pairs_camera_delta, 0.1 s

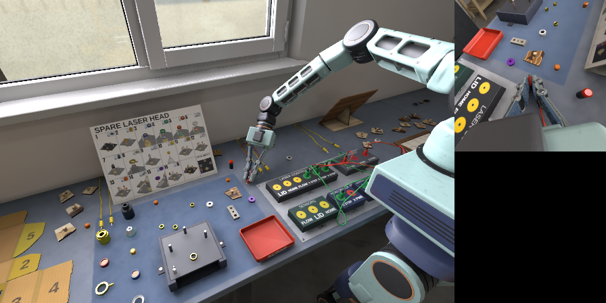R 84 92 848, -30 95 -10, -88 -24 41, 10. Base. Camera 587, -4 -82 -57

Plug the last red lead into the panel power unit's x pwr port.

position x=+3 y=-21 z=-19 rotation rx=+0.0 ry=+0.0 rz=-0.1 grip=-10 | base forward=+0 left=+0 turn_left=+0.0
